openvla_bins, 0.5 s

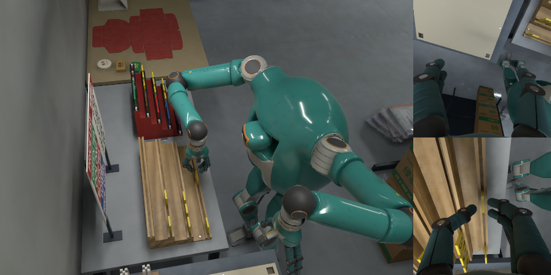R -41 127 1484, -4 64 77, 98 -12 15, 19, tips 0 -18 145, 12 18 147, -12 18 147. L 194 296 982, -4 66 75, -42 -69 58, 126, tips 0 75 145, 12 -74 147, -12 -74 147. Base. Camera 2083, 4 -65 -76

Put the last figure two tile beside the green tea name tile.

128 132 132 129 127 129 38 128 128 128 128 128 128 128 128 128 128 128 128 128 128 128 255 128 128 128 128 128 128 128 128 128 128 128 128
